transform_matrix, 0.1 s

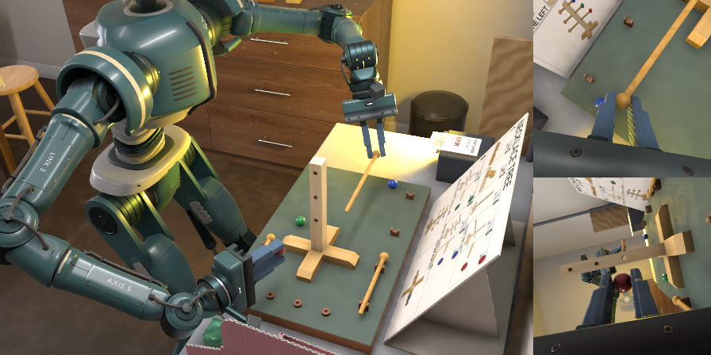R 430 -288 128, 39 92 -2, 0 -2 -100, 22. L 507 77 132, 30 -36 -88, -91 -38 -16, 16. Base. Camera 777 -987 853, -37 72 -58, 91 41 -6
right matrix: 0.922 -0.004 0.388 0.430 -0.388 -0.017 0.922 -0.288 0.003 -1.000 -0.018 0.128; gripper: 0.022
left matrix: 0.278 -0.911 0.305 0.507 -0.854 -0.379 -0.357 0.077 0.441 -0.161 -0.883 0.132; gripper: 0.016
base: 0.000 0.000 0.000

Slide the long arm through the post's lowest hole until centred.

right matrix: 0.922 -0.005 0.388 0.430 -0.388 -0.018 0.922 -0.288 0.003 -1.000 -0.018 0.128; gripper: 0.000
left matrix: 0.278 -0.912 0.300 0.501 -0.853 -0.378 -0.359 0.074 0.441 -0.156 -0.884 0.134; gripper: 0.000
